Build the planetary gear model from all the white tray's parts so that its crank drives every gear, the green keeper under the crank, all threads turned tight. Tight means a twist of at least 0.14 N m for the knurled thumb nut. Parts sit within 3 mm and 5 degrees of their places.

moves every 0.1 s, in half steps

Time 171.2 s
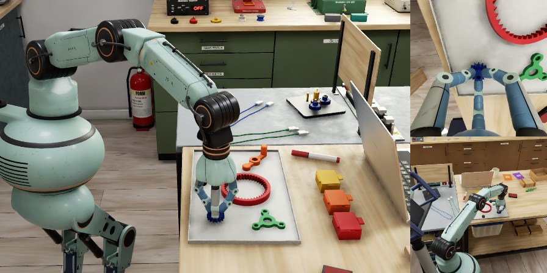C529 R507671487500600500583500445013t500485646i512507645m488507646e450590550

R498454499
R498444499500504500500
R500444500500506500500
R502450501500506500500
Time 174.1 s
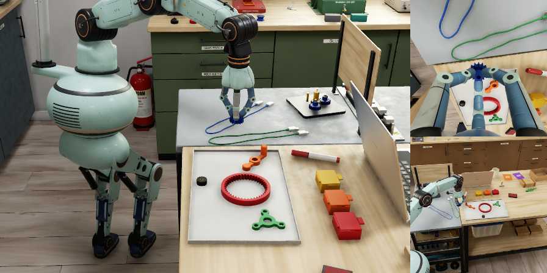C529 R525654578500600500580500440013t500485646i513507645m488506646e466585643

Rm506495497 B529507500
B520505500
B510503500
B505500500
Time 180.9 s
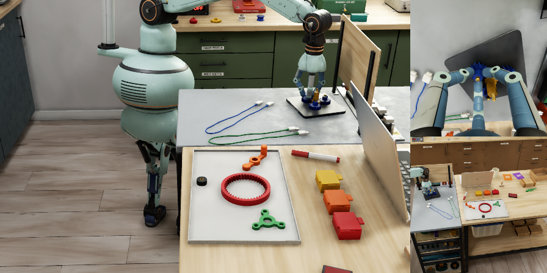C529 R591670649497600498578501438021t500481646i516508645m484508646e528587704

hold
Ri503502501
R498498499
R498488499502500496500i501502501
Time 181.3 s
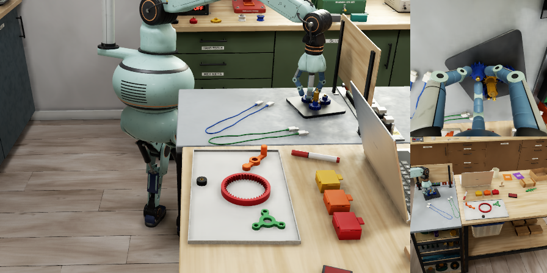C529 R591670649497600498578501438029t500477646i519510646m480511646e528587704

R500478500503500495500
R500468500
R498464499503500499500
R498476499
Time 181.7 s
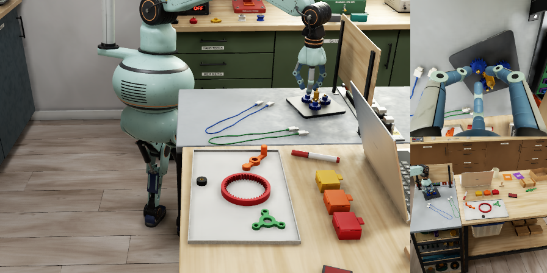C529 R591663649500600500578500438030t500477646i520512647m480511646e526584704

hold
hold
hold
R500488500t500487500i511506500m490507500
R496476498t500475500i522512500m479513500
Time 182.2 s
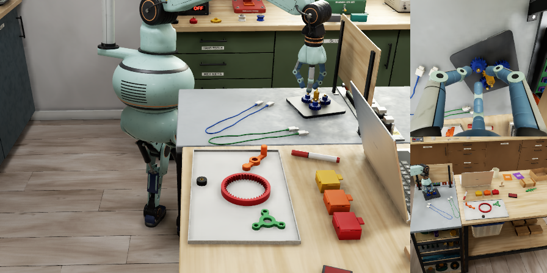C529 R591662649500600500578500438034t500475646i521513647m478512646e526583704

R486472493t500467501i530517500m470518500
R477476488t500463500i534519500m466519500
R475486488t500471500i529517499m471516499
R481494488m482510499
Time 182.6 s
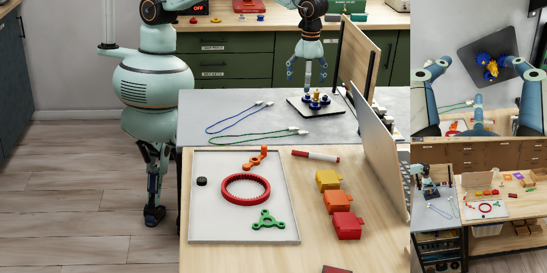C529 R587657647500600500578500438118t500433647i558533648m442533647e523579704

R490500493t500491499
Rt500494500
Rt500496500m499501500
R499500502t500499500
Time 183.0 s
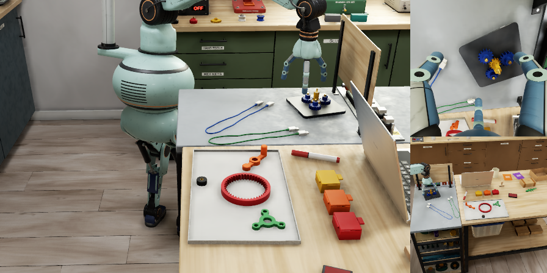C529 R586657646500600500578500438138t500422647i566538646m434538646e522579703

Rt500501500
R500500500
B499501500
B494503500
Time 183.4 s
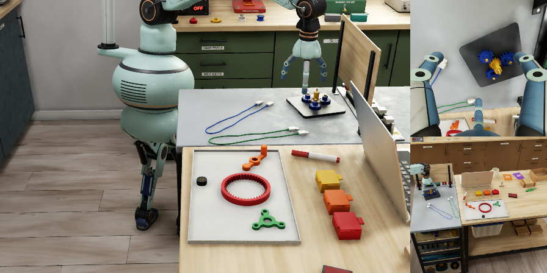C529 R586657646500600500578500438138t500423647i566538646m434538646e522579703

B484508500
B472514500
B461520500
B453524500
